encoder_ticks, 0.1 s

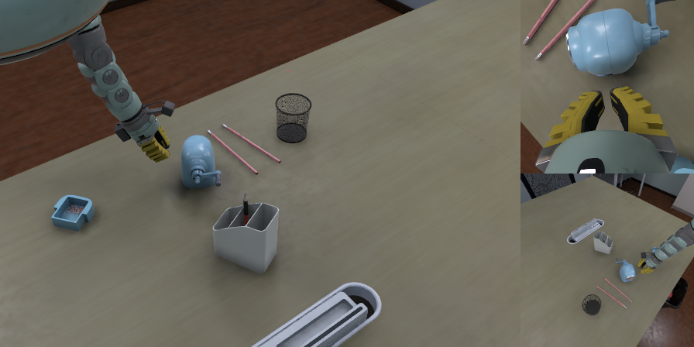R joints 103 -17 -1 17 -84 6 39, 343 63 79, 24 -36 -90, -84 -55 -1, 12. Torso joints 936. Camera -416 -617 946, 64 35 -69, 49 -87 1
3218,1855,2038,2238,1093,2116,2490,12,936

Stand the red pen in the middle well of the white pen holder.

3322,1885,2065,2196,1195,2136,2319,10,936
